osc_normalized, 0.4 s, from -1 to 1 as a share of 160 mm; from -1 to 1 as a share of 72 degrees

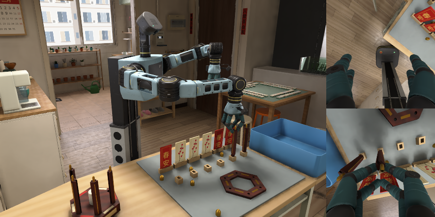R 582 -171 165, 0 0 -100, -77 -64 0, 6, tips 19 -11 130, 19 11 130, -19 5 128, -19 -5 128. L 430 131 291, 0 0 -100, 0 -100 0, 112, tips 19 66 131, 19 -66 131, -19 -66 131, -19 66 131. Base. Camera 677 -1262 620, -36 88 -32, 93 37 -1

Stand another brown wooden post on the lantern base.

[-0.362, -0.361, 0.181, 0.001, 0.000, -0.133, 1.00, 0.000, 0.000, 0.000, 0.000, -0.004, -0.006, 0.000, -0.006, -0.006, 0.000, 0.000, 0.000, 0.002, 0.003, -0.001, 0.000, 0.000, 0.000, -1.00, 0.000, 0.000, 0.000, 0.000, 0.000, 0.000, 0.000, 0.000, 0.000, 0.000, 0.000, 0.000, 0.000, 0.000, 0.000]
